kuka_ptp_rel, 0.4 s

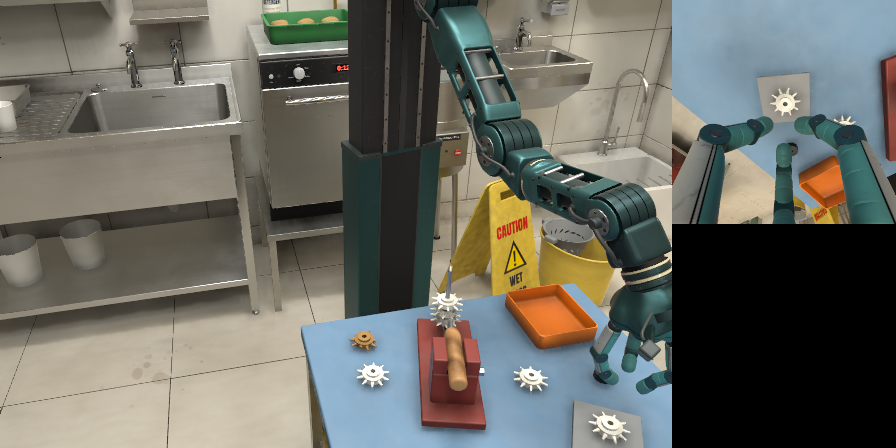R joints 5 45 55 12 -62 162, 678 -38 994, 0 0 -100, -98 -18 0, 28, tips 0 -23 153, 19 11 153, -19 11 152. Torso joints 795. Base. Camera 1061 -639 1591, -80 33 -50, 39 92 -2

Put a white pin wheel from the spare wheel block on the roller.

PTP_REL {A1 0.01, A2 0.08, A3 0.09, A4 0.00, A5 -0.17, A6 0.03}
GRIP(28.3)
SET_torso({t1 -36.5})
